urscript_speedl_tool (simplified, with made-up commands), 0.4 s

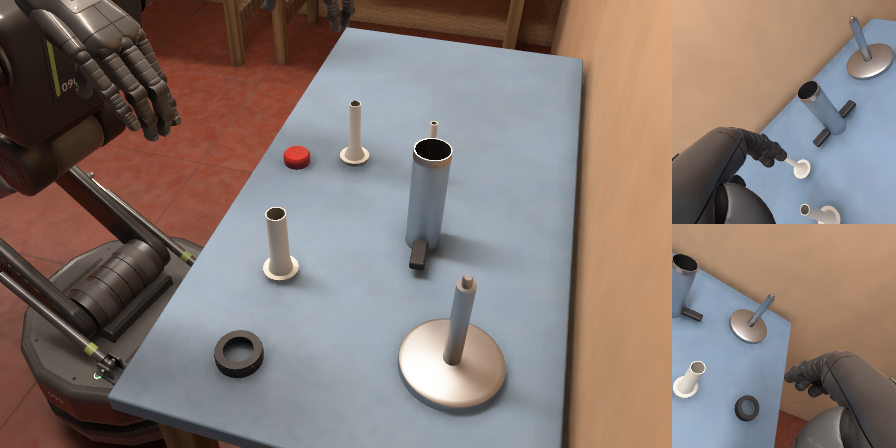R -223 360 570, 0 100 0, 87 0 -50, 96, tips 15 -12 123, 21 106 124, 4 106 125, -13 107 122, -28 104 102. L -47 389 847, 0 100 0, -88 0 48, 96, tips 15 11 124, 23 -101 125, 6 -104 125, -10 -40 67, -22 -39 61. Base. Camera 663, -1 68 73, 100 1 0

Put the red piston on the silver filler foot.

right: speedl(in_tool([0.000, 0.000, 0.000, 0.00, 0.00, 0.00]), a=5)
right: rq_move(0)
right: set_thumb([0.000, 0.000, 0.000])
right: set_index([0.000, 0.000, 0.000])
right: set_middle([0.000, 0.000, 0.000])
right: set_ring([0.000, 0.000, 0.000])
right: set_little([0.000, 0.000, 0.000])
left: speedl(in_tool([0.002, 0.037, 0.184, 0.00, 0.00, -0.59]), a=5)
left: rq_move(65)
left: set_thumb([0.000, -0.023, 0.001])
left: set_index([0.002, 0.020, 0.001])
left: set_middle([0.000, 0.024, 0.000])
left: set_ring([0.000, 0.000, 0.000])
left: set_little([0.000, 0.000, 0.000])
set_base([0.000, 0.000, 0.000])
